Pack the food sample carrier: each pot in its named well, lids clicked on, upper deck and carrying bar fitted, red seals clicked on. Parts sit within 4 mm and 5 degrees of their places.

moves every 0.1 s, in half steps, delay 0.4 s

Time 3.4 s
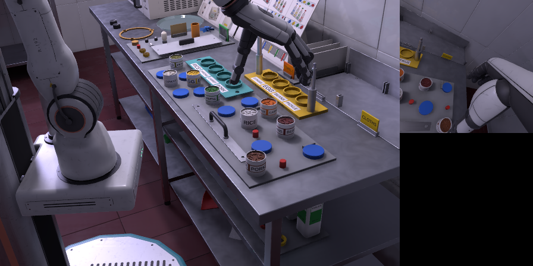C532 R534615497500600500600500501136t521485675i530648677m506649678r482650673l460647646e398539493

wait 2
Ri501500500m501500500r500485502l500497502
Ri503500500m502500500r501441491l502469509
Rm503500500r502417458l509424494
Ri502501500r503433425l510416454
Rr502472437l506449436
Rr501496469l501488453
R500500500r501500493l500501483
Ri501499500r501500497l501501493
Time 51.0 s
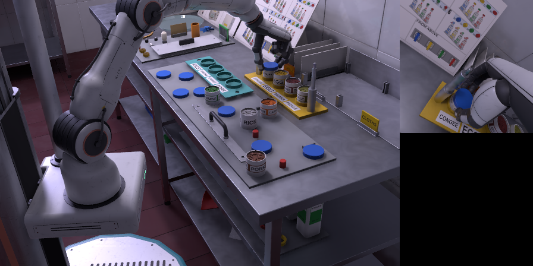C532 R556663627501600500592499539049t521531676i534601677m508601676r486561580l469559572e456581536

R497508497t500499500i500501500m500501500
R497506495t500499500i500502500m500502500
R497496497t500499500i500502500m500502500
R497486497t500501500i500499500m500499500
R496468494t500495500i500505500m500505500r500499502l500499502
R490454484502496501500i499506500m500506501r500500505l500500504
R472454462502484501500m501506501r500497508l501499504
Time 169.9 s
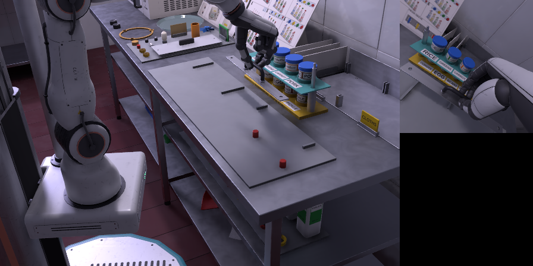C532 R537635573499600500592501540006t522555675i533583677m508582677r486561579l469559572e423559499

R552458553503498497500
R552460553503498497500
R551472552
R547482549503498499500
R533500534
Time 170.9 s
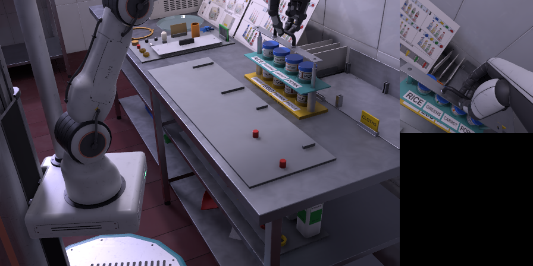C532 R563623599499600501590500543006t522555675i533583677m508582677r486561579l469559572e452571520

hold
R499498497
R499500497500502500500
R499508497500504500500
R497514497
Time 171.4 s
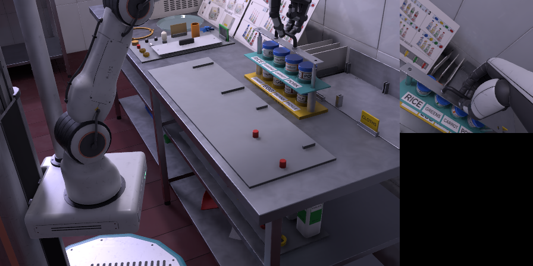C532 R563624599500600501590499543006t522555675i533583677m508582677r486561579l469559572e451571519

R497518497
R499516497
R498512499
hold
hold
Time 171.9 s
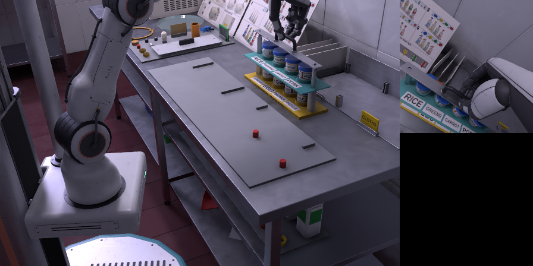C532 R563627599500600501591499542006t522555675i533583677m508582677r486561579l469559572e451570519

R497500497t500514495i499493497m500492496
Rt500505499i500498499m500497499
R499496497t500499500i500501500m500501500
R499478497t500499500i500501500m500501500
R496456492t500499499i500502500m500502500
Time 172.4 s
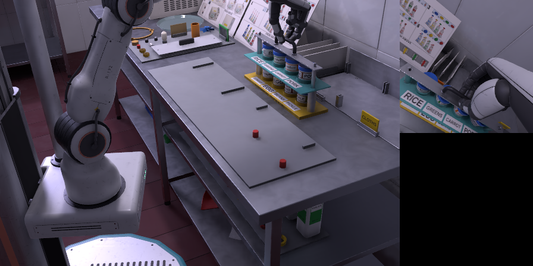C532 R563629599500600501591499542006t522555675i533583677m509582677r486561579l469559572e451570519

R484442470t500498500i500502500m500502500
R473452445501500498500t500494501i500504501m500505501r500499502l500499502
R464484423t500493502r500497509l501497508
R460520416501500498500t500494501m500503500r500498506l500499506
R457538411501500498500t500496501i500501500r500496506l500499503
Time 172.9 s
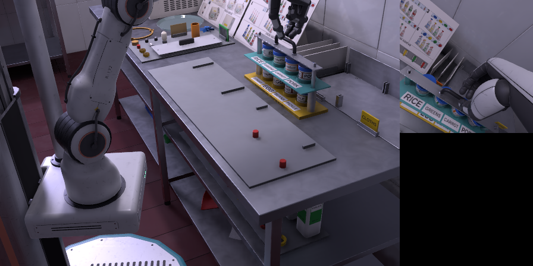C532 R562622597500600501591499542011t522553675i533586677m509585677r486561579l469559572e449569518

R457536411501500496500m500501500r500497505l501498504
R457536411t500498500
R457538411501500498500r500500503l501499504
R459538411499500497500r500501502
R459536411499500497500r500501502l500500502
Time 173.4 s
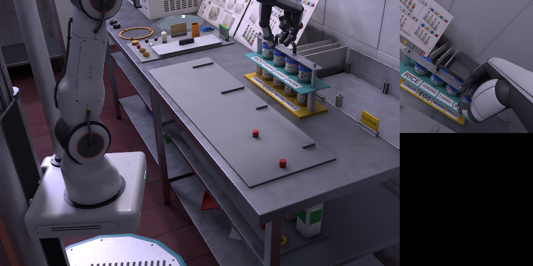C532 R552626575504600503591495542023t522544677i533589678m509589678r486556589l469556580e431560503

R459536411
R459536411500500500500
R459540411499500497500
R460542414499500497500
R464552423499500497500
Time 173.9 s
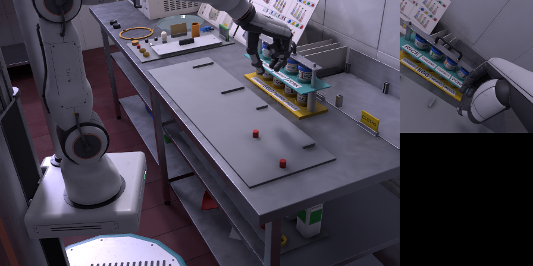C532 R541636551507600504591492542024t522543676i533589678m509589678r486556593l470555584e413558492

R471568434
R482582458
R493584481
R498568493
R499546496
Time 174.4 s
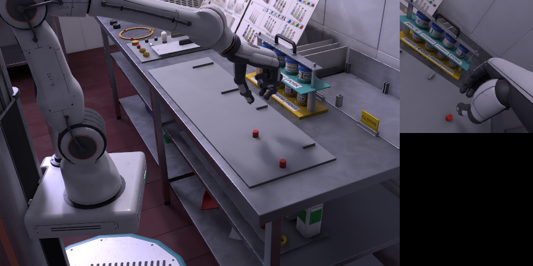C532 R531650530510599505590489542024t522543676i533589678m509589678r486557593l470555584e400560490

R499522497
hold
hold
hold
hold
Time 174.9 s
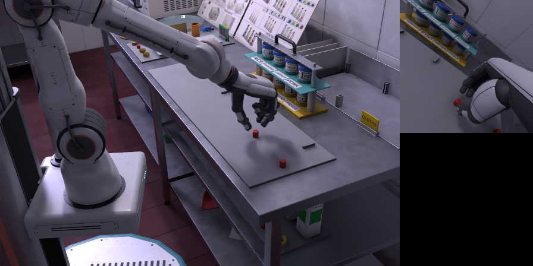C532 R530665527509599504590490542024t522543676i533589678m509589678r486557593l470555584e404559491

hold
R500498500
R499498502
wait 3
R499512497
R499526497t500502500i500498500m500498500
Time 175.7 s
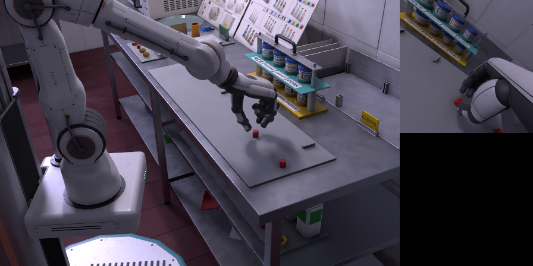C532 R530666528509599504590490542024t522543676i533589678m509589678r486557593l470555584e405559491

R498532499i501500500m500499500
R498528499t500507499i500497500m500497499r500501498l501501498
R498518499t500499500i500501500m501500500r500501501l500501500
Rt500505499i499497499m500497499r500500499l500500499
Rt500499501i500499500m500500501r500500501l500500501
Rt500502500m500499500l501500500
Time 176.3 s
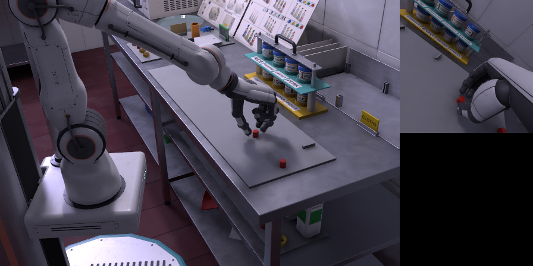C532 R530671528509599504590490542021t522545676i534588678m509588678r486557593l470555584e408559492

Rt500507498i500497499m500497499r499501497l501501497
Rt501514496i499493498m499493497r500500496
Rt501513496i499493498m499493497r500500496l501500496
R500496500r500500496l501501497
R499490502i499494498m500494498r500500496l500501497
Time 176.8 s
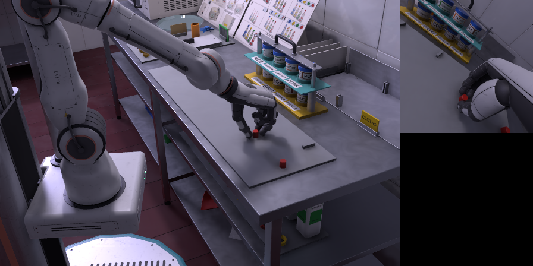C532 R530672527509599504590490542014t522550675i533585677m509586677r486557592l470556583e408559492

R499480510r500501496l500501497
R499468529t500510497r500501496l500501497
R501460551r499501496l500501497
R500458571
R499458588502502501500i499494499m500494498r499501497l500501497
